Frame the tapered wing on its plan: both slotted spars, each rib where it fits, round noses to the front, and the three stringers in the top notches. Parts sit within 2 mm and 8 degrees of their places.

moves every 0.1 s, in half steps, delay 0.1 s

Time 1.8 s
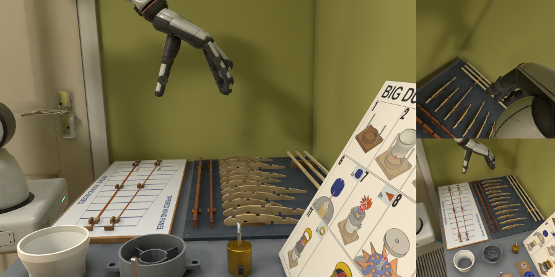C512 R489519486500600500599500516136t521485675i530648677m506649678r482650673l460647646e358446447

hold
R498500499i499500500m500498500
Ri497500500m500473498r500485502l500497502
Ri494500500m501437479r501441491l502469509
Ri493500499m502423446r502416458l509424494
Rm503445439r503430424l511414454
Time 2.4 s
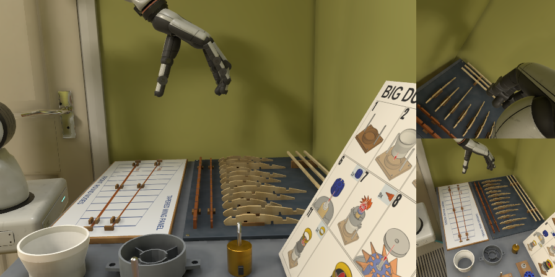C512 R489519486500600500599500516118t521485675i525648677m506600666r483608670l461626654e358446447

Rm502477457r501468434l507445436
Rm501495484r501494466l501486451
Rm500498491r501500492l499502478
Ri499501500m500500493r501500497l501501492
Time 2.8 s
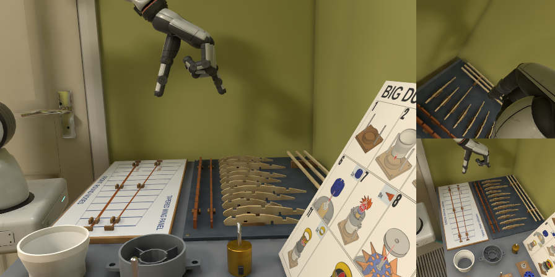C512 R489519486500600500599500516097t521484675i522643678m509562612r485556596l469555591e358446447

R496504499500502500500t500506501i500496500l501500496
R490514500500504500500t500511501i500490500
R483526500500510500500t500513501i500488500
R478532499500518500500t500513500i500489500
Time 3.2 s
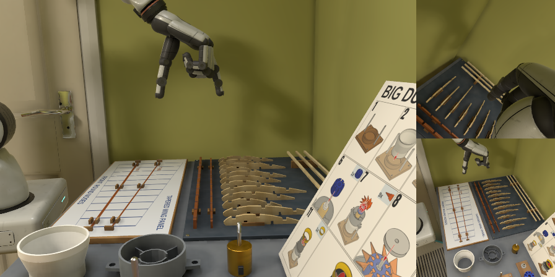C512 R487521486500600500599500513084t522493676i522635678m509562605r486557594l469555585e357446446

R476534499500520500500t500512500i500488500
R477534497500516500500t500512500i500488500
R484526498500510500500t500513500i500489500
R493510500t500512500i500488495
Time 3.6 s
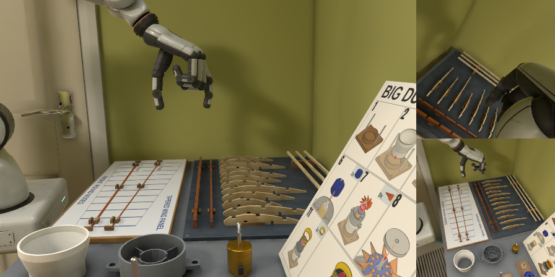C512 R483529486500600501600500500061t522508677i522620678m509562605r486557593l469555585e354447444

Rt500510499i500488488
Rt500509494i501488481
Rt500510487i502490484
Rt501509484i502490491
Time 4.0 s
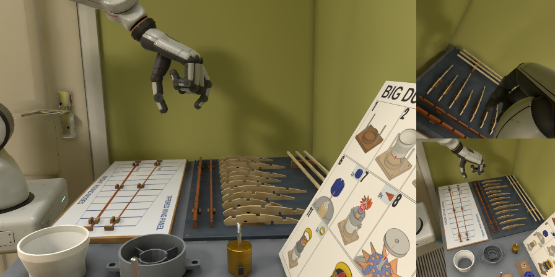C512 R482529486500600500600500499038t522523673i522603662m509562605r486557593l469555585e354447444

Rt500503491i502490497
Rt501505490i501489499
Rt501510494i501488500
Rt502511495i500495500
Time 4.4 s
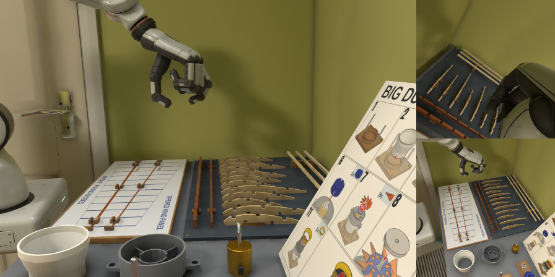C512 R482529486500600500600500499023t523531658i525590656m509562605r486557593l469555585e354447444

Rt501509499i500495500
Rt501506500i500497500 B499497500
Rt500509500 B495490500
Rt500500499i500497499l501500499 B490479500
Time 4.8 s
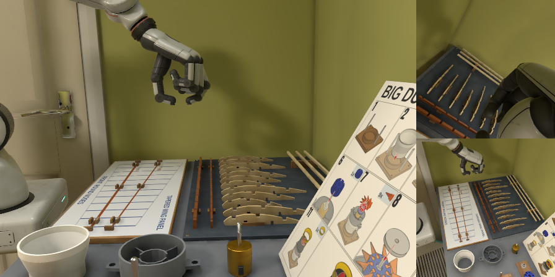C512 R482529486500600500600500499009t524543655i525585657m509562605r486557593l469555585e354447442

Rt501506497i502491496m500500497r500501497l501501497 B486467500
Rt500502500i500499500m500500501r500501500l501500500 B482457500
Rt500504501 B478451499
Rt500503500i499500500m500500501r500500501l500500501 B476447499
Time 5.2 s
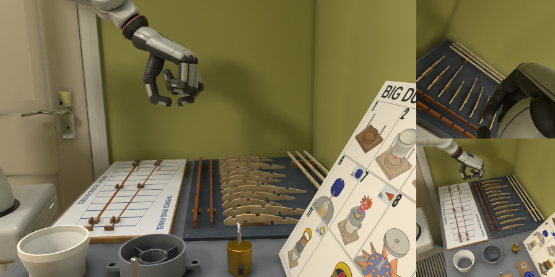C512 R478529469500600500600500499002t525548654i526581656m509561604r486557592l470555584e349447423

Rt500502500i500502500m500501500r500500501 B474443500
Rt500501500m499500500 B475442500
B476445500
B478449500
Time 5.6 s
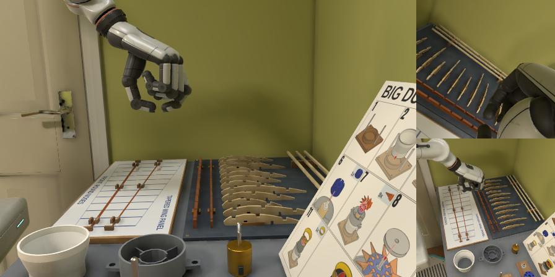C512 R470529442500600500600500499001t525550654i526583656m508562605r486557594l470556585e342447397

B480456499
B484465499
B489475500
B494486500
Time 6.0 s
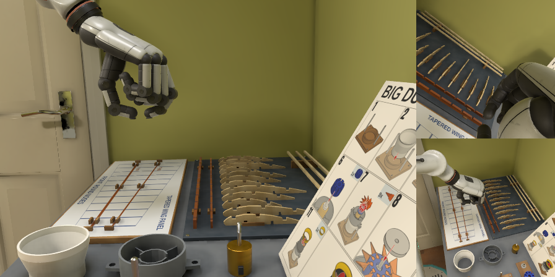C512 R465529423500600501600500499001t525550655i526584656m508562605r486557594l470556585e337447380

hold
Ri501500500
hold
hold
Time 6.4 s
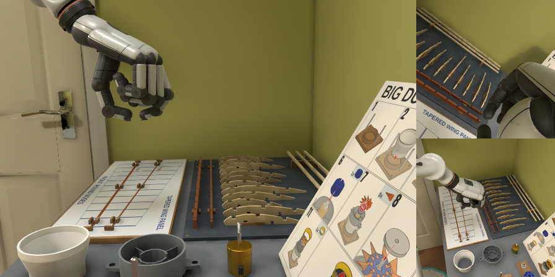C512 R465529421500600500600500499001t525550655i527584656m508562605r486557594l470556585e337447379

hold
R507508510
R517518523
R531530539500502500500i499500500m501500500
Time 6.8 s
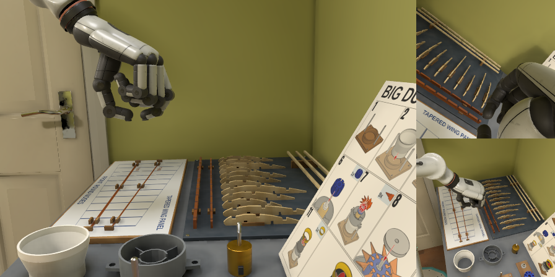C512 R466531423500600500600500499001t525550655i527584657m508562605r486557594l470556585e340446380

R538538549500504500500
R544546558500504500500
R547548563501506498500i499500500
R550550566501508498500
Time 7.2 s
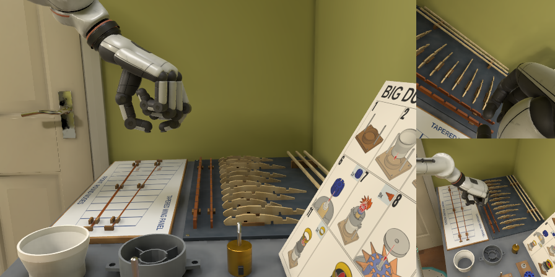C512 R475539434499600500600501496001t525550655i526584656m509562605r486557594l470556585e357445386

R549552567502508497500
R548552566502508497500
R546552565502508497500
R540558560500506497500
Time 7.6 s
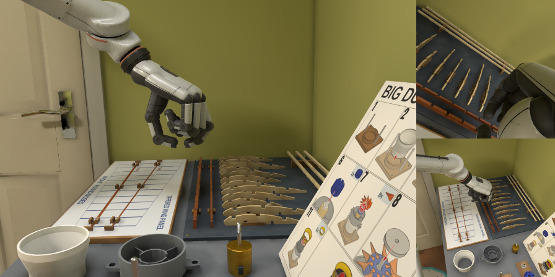C512 R486551449499600500599501490001t525550655i525584657m509561605r486557594l470556585e374447398

R532562554500504497500
R519558542502504497500
R506548525
R500536513
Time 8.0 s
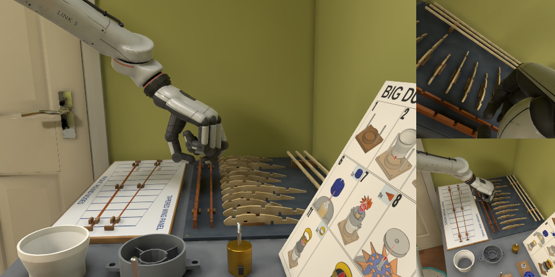C512 R491565460499600499599501486001t525550655i525584657m509561605r486557594l470556585e385452407

R498526509
hold
R498500499
hold
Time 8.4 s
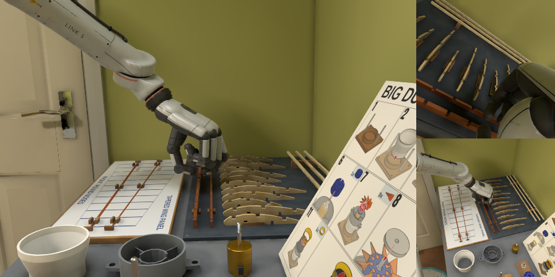C512 R492569462500600500599500486001t525550655i525584657m509561605r486557594l470556585e387453408

hold
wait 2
R498496496
hold
R498496496
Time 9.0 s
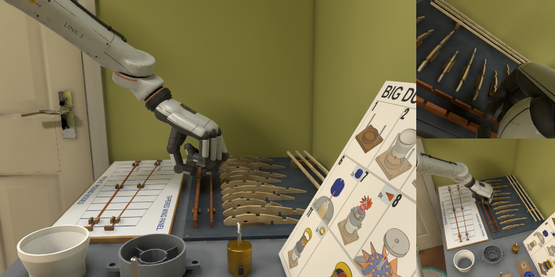C512 R492569462500600500599500486001t525550655i525584657m509561605r486557594l470556585e386452408

hold
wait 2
R498502499
R498506499
R498510499
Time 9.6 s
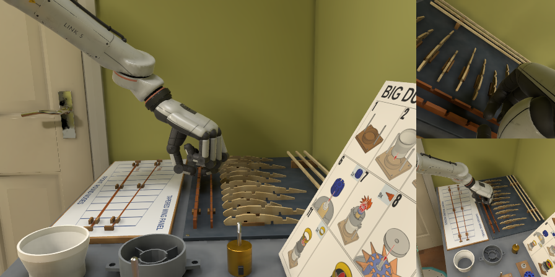C512 R491570462500600500599500486001t525550655i525584657m509561605r486557594l470556585e387453408

R498510499
R498510499
R498508499
R497506498
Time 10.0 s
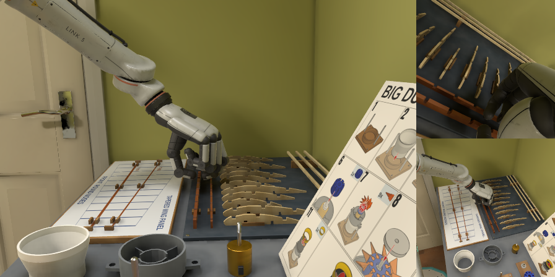C512 R491573462500600500599500486001t525550655i525584657m509561605r486557594l470556585e388453409

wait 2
R500498497
hold
Rt500505500i501495500
hold
Ri501495500
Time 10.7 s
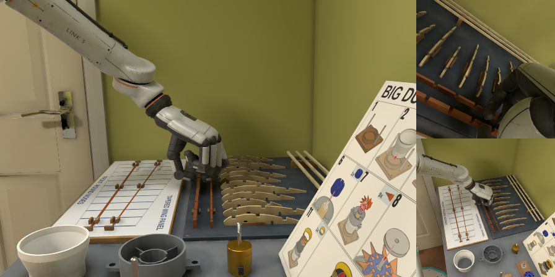C512 R491573462500600500599500486000t525552655i526581657m509561605r486557594l470556585e388453409

Rt500503500i500495500
Rt500503500i500495500
Rt500503500
R498490499t500500499i500499499
